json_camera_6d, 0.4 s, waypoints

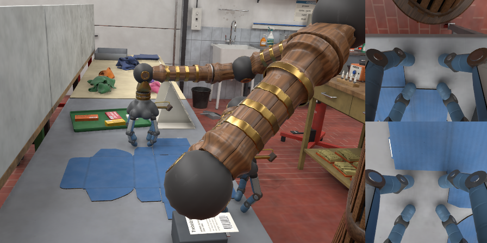R -171 77 1410, -6 94 32, -58 23 -78, 63, tips 0 -42 179, 41 0 178, -1 41 179, -43 0 179. L 144 238 995, -5 94 32, 81 23 -54, 63, tips 0 42 179, 41 1 178, 0 -41 178, -41 1 178. Base. Camera 558, 6 -94 -33
{"right": {"position": [-0.171, 0.077, 1.410], "rotation": [0.809, 0.239, -0.537, -0.585, 0.229, -0.778], "gripper": 0.063, "thumb": [0.000, -0.042, 0.179], "index": [0.041, 0.000, 0.178], "middle": [-0.001, 0.041, 0.179], "ring": [-0.043, 0.000, 0.179]}, "left": {"position": [0.144, 0.238, 0.995], "rotation": [0.588, -0.233, 0.775, 0.807, 0.231, -0.543], "gripper": 0.063, "thumb": [0.000, 0.042, 0.179], "index": [0.041, 0.001, 0.178], "middle": [0.000, -0.041, 0.178], "ring": [-0.041, 0.001, 0.178]}, "base": [0.000, 0.000, 0.000]}

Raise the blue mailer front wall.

{"right": {"position": [-0.153, 0.077, 1.426], "rotation": [0.765, 0.249, -0.594, -0.642, 0.216, -0.736], "gripper": 0.065, "thumb": [0.000, -0.042, 0.179], "index": [0.041, 0.000, 0.179], "middle": [0.000, 0.042, 0.180], "ring": [-0.042, 0.000, 0.179]}, "left": {"position": [0.124, 0.242, 0.993], "rotation": [0.642, -0.216, 0.736, 0.765, 0.249, -0.594], "gripper": 0.064, "thumb": [0.000, 0.041, 0.179], "index": [0.042, -0.001, 0.179], "middle": [0.001, -0.042, 0.179], "ring": [-0.042, -0.001, 0.180]}, "base": [0.000, 0.000, 0.000]}
